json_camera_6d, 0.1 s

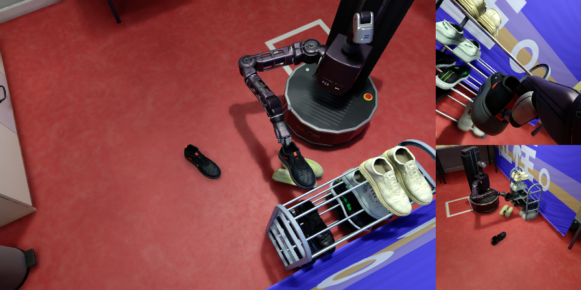R 319 -3 1416, 22 76 61, 24 56 -79, 4, tips 11 27 103, 15 43 103, 5 43 105, -8 36 47, -18 35 42. Base. Camera 1743, -7 -42 -90
{"arm": {"position": [0.319, -0.003, 1.416], "rotation": [0.945, -0.320, 0.062, 0.242, 0.562, -0.791], "gripper": 0.004, "thumb": [0.011, 0.027, 0.103], "index": [0.015, 0.043, 0.103], "middle": [0.005, 0.043, 0.105], "ring": [-0.008, 0.036, 0.047], "little": [-0.018, 0.035, 0.042]}, "base": [0.000, 0.000, 0.000]}

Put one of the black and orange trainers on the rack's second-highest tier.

{"arm": {"position": [0.342, 0.045, 1.393], "rotation": [0.940, -0.333, 0.074, 0.255, 0.544, -0.799], "gripper": 0.000, "thumb": [0.018, 0.061, 0.085], "index": [0.016, 0.032, 0.098], "middle": [0.003, 0.025, 0.092], "ring": [-0.009, 0.036, 0.047], "little": [-0.018, 0.035, 0.042]}, "base": [0.000, 0.000, 0.000]}
